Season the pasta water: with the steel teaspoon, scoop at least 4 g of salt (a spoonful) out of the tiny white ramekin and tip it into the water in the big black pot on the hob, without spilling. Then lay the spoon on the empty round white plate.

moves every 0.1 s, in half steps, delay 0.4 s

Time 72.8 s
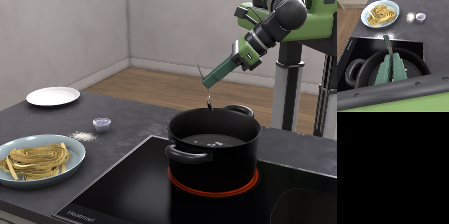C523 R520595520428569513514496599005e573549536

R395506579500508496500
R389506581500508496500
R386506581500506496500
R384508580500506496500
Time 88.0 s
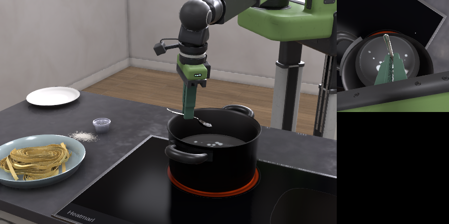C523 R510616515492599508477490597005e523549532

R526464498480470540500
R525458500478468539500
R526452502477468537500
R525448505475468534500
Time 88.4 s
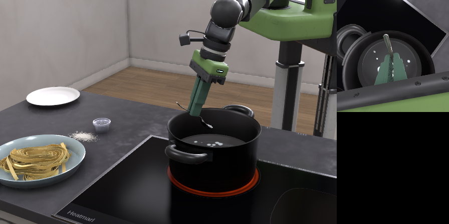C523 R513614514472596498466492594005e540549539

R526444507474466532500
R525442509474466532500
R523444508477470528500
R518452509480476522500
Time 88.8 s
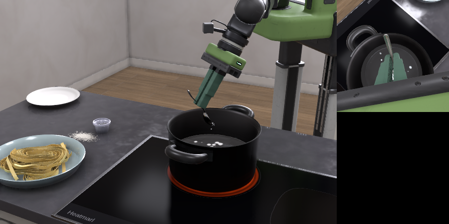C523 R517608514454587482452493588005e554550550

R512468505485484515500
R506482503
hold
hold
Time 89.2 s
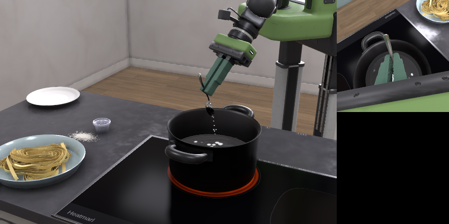C523 R521599515445574460437495578005e563549565

hold
hold
hold
hold
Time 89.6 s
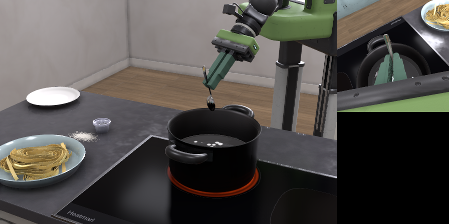C523 R522596516444569454433496574005e566549571

hold
R480500513500496500500
R457502530502494499500
R429504549502490499500
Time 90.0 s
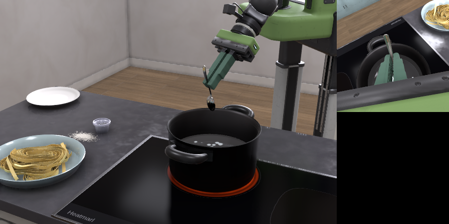C523 R522595516444569454433496574005e566549571

R408506565504488498500
R395506571504484498500
R388508575504482498500
R385508574504480498500
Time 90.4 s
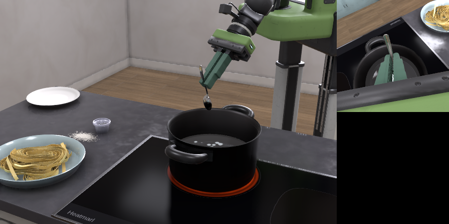C523 R519596518445569453432496573005e564549573

R383510573505480497500
R383510573505478497500
R385512573507476496500
R385512574507474496500
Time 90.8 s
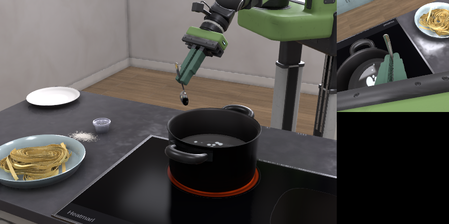C523 R503597529450571450426495567005e549549583

R387514573507472496500
R386514576510470497500
R388516575510470497500
R389516577510468497500
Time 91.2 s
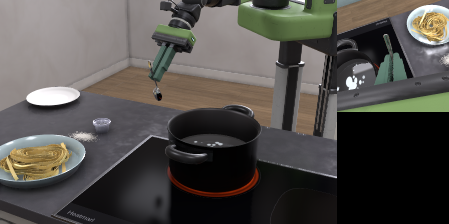C523 R487598538457573447419495559005e530549595

R389516577512466498500
R389518577512464498500
R391518576514462497500
R401518569512466498500
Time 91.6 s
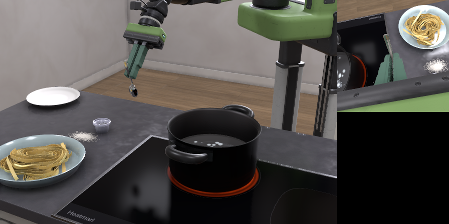C523 R470600550467576444411495545005e510549605

R417514557511470499500
R445510538
R470506520504490500500
hold
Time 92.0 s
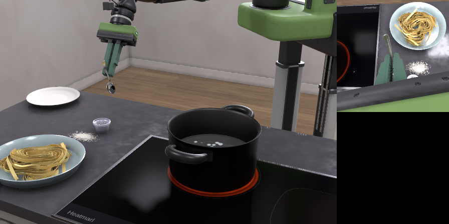C523 R451603563480581444403494525006e487549614

hold
R500500500
hold
hold
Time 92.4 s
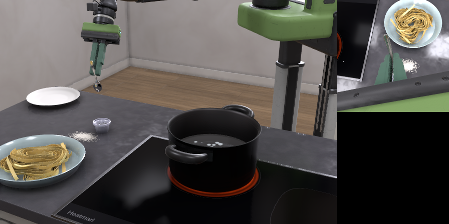C523 R442605569487583446401494515006e473549618

hold
R500500500500498500500
hold
hold
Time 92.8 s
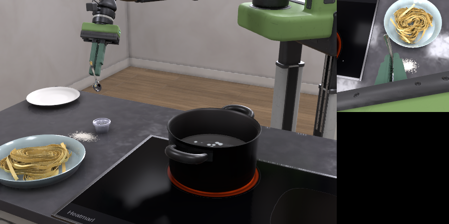C523 R442605569487583446401494515006e472549618

hold
hold
R500508500e503508501
R500522500e503522501
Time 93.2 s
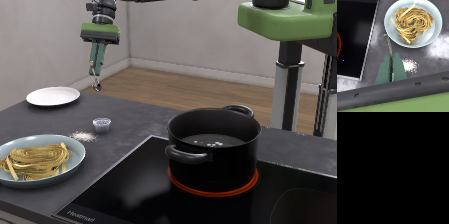C523 R442605569487583446401494514006e472549618

R500540500e502540499
R500558500e500552496
R499572498e498560492
R500576500e498562492
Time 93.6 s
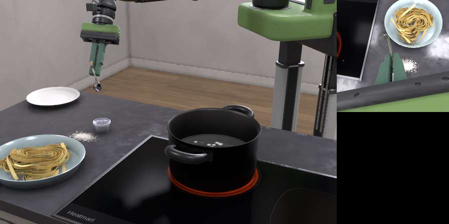C523 R442605569487583446401494514006e472549618

R500574500e499564494
R500572500e501564497
R500570500e500564500
R500570500e500564500
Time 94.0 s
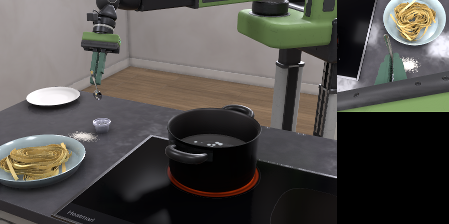C523 R442614569487584447401494514006e472556618

R500568500e500564500
R500562500e503564505
R500546500e502552508
R500528500e501534506
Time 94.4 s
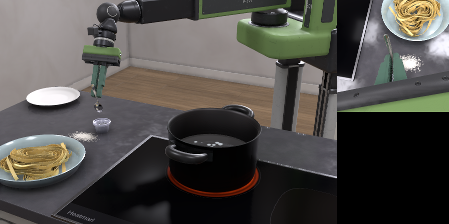C523 R442623569488584447401494514006e472566617

hold
hold
hold
R499504498504500500500
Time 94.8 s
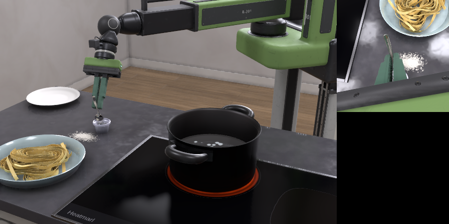C523 R442632569487583446401494514006e472576618

R501510497507500501500
R501516497513500500500
R502522499518500500500
R501524502520500499500
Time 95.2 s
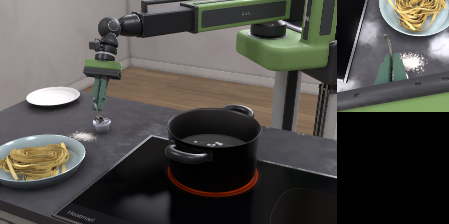C523 R442634569487583446401494514006e472578618

R501524502522500499500
R501524502522500499500
R499522503524500499500
R500520504521502498500
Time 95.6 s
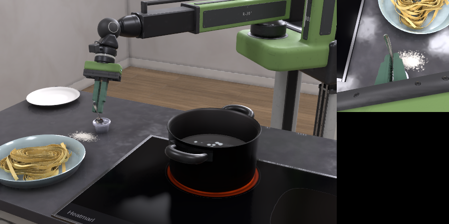C523 R442636569487587452401493513006e472578615

R500518504521500498500
R501518502522500499500
R501516502524500499500
R498516501524500499500
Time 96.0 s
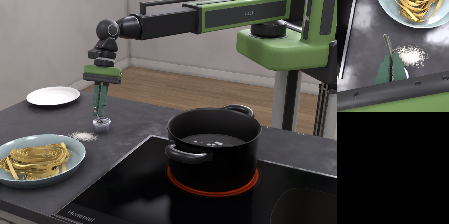C523 R443639569488592462401492512006e471578609

R498514501524500499500
R499512498524500499500
R500510496524500499500
R499508494526500498500
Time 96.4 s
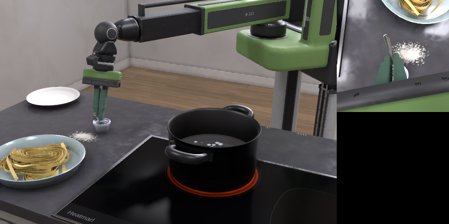C523 R443642569488596474401491512006e471578603

R500506491526500498500
R501504493527500499500
R499502494525500500500
R500500496524500499500
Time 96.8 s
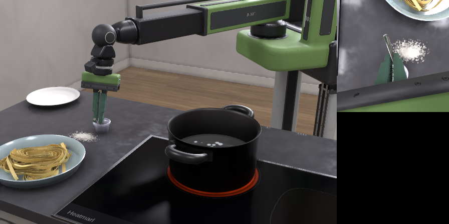C523 R443644569489598484401491511006e469578595

R500498496524500499500
R500496496526500498500
R500494496527500499500
R499490494529500498500
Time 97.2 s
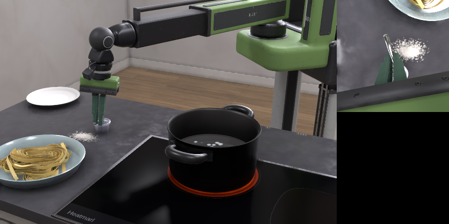C523 R443645568490599499401490509006e468578586

R500486491533500498500
R502482487536494499500
R506478486536486499500
R510474485536480499500
